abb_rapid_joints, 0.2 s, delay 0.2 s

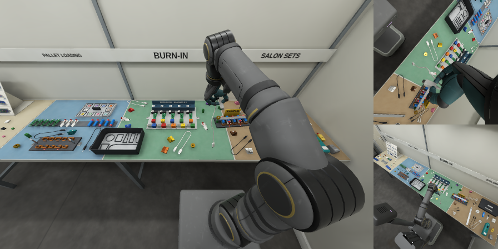R joints -23 -5 -7 85 -13 86 -65, 405 24 391, 10 -70 -71, 32 70 -64, 3, tips 15 26 91, 15 48 92, 6 37 53. Torso joints 548. Base. Head 0 48. Camera 18 159 698, 67 0 -74, 0 -100 0
MoveAbsJ [-22.6,-4.7,-7.5,85.5,-12.6,85.7,-65.0], vmax, fine, tool0;
g_MoveTo 3.2;
Set_thumb [14.9,26.4,90.6];
Set_index [15.3,47.6,92.2];
Set_middle [5.5,37.0,53.3];
Set_torso [547.9];
Set_base [0.0,0.0,0.0];
Set_head [0.0,48.1];

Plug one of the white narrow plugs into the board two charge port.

g_MoveTo 0.0;
Set_thumb [16.8,42.2,82.2];
Set_index [19.0,32.8,82.5];
Set_middle [5.5,37.0,53.2];
Set_base [0.0,-0.1,0.0];
